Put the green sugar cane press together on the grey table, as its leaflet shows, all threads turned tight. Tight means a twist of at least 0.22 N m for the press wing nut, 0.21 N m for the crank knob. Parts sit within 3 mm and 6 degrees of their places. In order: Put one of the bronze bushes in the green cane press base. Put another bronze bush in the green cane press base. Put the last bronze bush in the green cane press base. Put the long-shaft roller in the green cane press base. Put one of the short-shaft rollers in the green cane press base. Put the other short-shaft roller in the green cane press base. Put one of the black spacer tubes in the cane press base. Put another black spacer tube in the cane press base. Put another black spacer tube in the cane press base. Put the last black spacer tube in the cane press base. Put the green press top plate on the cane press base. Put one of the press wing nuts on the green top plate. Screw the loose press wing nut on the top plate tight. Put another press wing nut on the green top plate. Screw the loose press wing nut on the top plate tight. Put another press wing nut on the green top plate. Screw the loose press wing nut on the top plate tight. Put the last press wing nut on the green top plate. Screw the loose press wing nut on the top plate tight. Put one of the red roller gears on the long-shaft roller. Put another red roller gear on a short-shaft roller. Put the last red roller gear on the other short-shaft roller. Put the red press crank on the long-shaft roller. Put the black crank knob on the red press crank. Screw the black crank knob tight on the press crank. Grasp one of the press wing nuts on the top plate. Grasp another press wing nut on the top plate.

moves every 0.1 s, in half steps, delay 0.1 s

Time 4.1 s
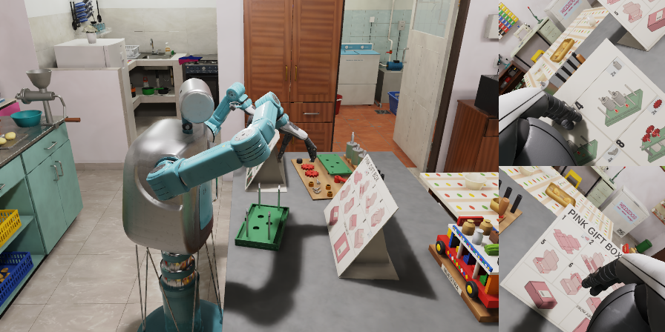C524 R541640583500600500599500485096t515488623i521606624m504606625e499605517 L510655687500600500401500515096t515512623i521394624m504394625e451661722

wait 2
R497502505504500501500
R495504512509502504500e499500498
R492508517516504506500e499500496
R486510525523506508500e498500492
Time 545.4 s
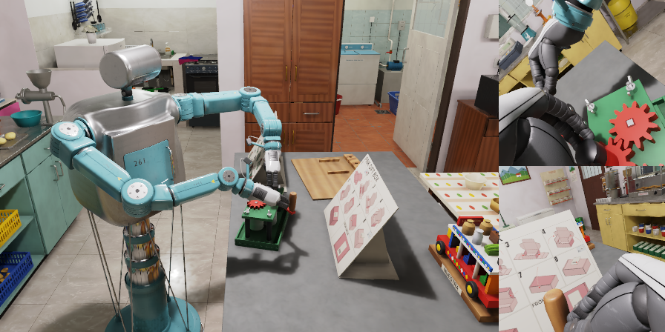C524 R529666545564557552563500422000t514538625i518550625m506544572e415643512 L518669577499600500496500600024t516472624i524433625m507434625e500610670

L501498498500588500500
L500498500499598498500t500486496m500506498
L500498500499610498500t499487497i499506499e523510411
L499498498500618500500m500505498
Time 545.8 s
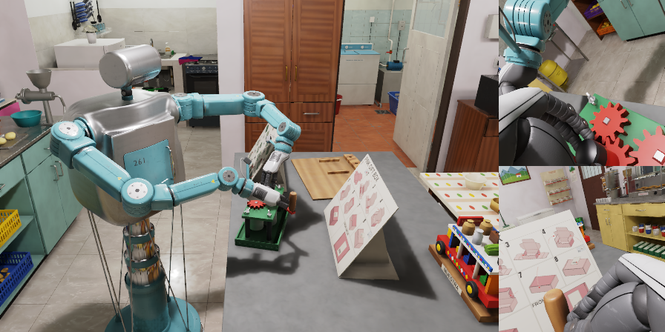C524 R529666545564557552563500422000t514538625i518550625m506544572e415643512 L518669577500600499561501579024t515472624i524433625m507434625e504612659

L500498500500620500500t499488497i499505499
L500498500499620498500t499489497m499505499e503498383
L500498500501618498500t500491498i499504499m500504499
L500498500501618498500t500497500i500501500m500501500
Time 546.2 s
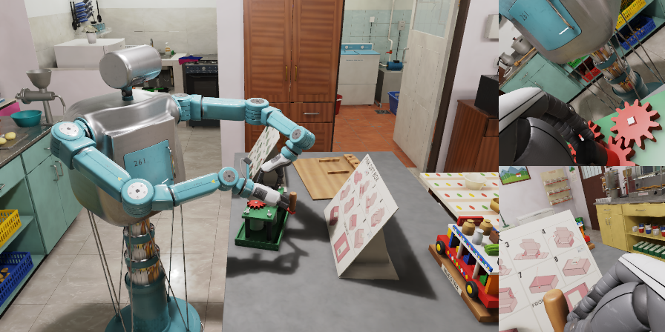C524 R529665545564557552563500422000t514538625i518550625m506544572e415643512 L518669577499600498600501503024t515473624i524433625m506433625e507613636

L500498500501608498500t500501500i500499500m501500500e487482425
L501498502501532498500m500499500e496476478
L501498502503442497500t500501500i500498500m500498500
L501500504501394498500t500501500i500498500m500497500e513500577
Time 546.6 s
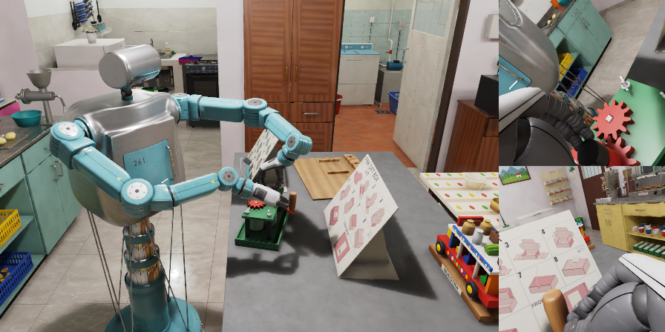C524 R529666544564557552563500422000t514538625i518550625m506544572e415643512 L518668577499600499592501461028t515475625i524432625m507433625e505610622

L503502503502382499500t500503500i500496500m500496500
L501500502502380501500i500498500
L500500500501380502500t500503500
L500500500500380500500i500499500m500499500
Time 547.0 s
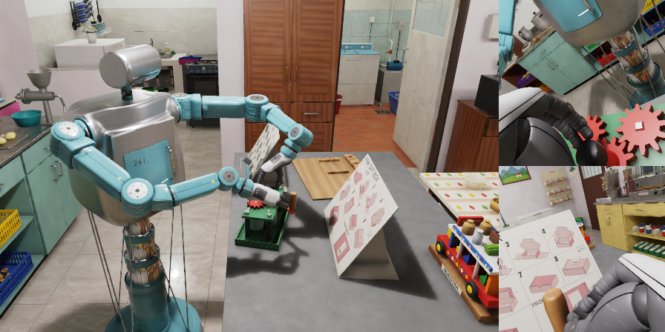C524 R529666545564557552563500422000t514538625i518550625m506544572e415643512 L518669577500600500590500544034t515478625i524429625m507429625e507611641

L501500502500380500500e478484610
L500500500498392501500
L500498500498406501500
L500498500500416500500
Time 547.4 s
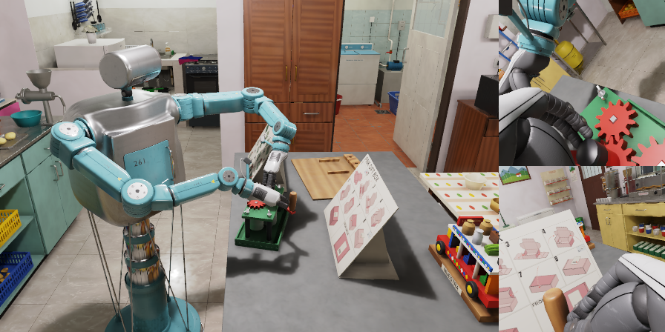C524 R529666545564557552563500422000t514538625i518550625m506544572e415643512 L518669577499600500528500596036t515479625i524428625m507428625e503609663

L498500501500420500500
L498500501500424500500
L499500498498426501500t500496500i500502500m500502500
L499500498500420500500t500494500i500505500m500505500e501524498
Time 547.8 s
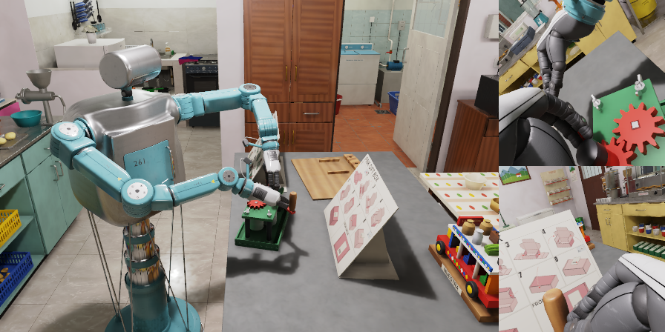C524 R529666545564557552563500422000t514538625i518550625m506544572e415643512 L518669577499600501470499595036t515479625i524428625m507428625e500606670

L502500499500412500500e506544486
L504500499500404500500i500505500m500504500
L504500499500394500500t501495499i499500500m500501500
Ri500503500 L502498499499402498500t501489497i499503499m499503498
